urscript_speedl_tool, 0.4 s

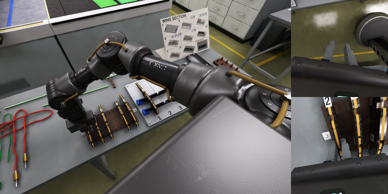R -280 645 291, 0 100 0, 88 0 47, 12. L -547 547 -111, 0 100 0, 99 0 13, 26. Base. Camera 1520, 0 79 61, 100 0 0

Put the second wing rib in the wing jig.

speedl(in_tool([0.000, -0.001, -0.044, 0.00, 0.00, 0.00]), a=5) # right
rq_move(255) # right
speedl(in_tool([0.000, 0.000, 0.000, 0.00, 0.00, 0.00]), a=5) # left
rq_move(194) # left
set_base([0.000, 0.000, 0.000])
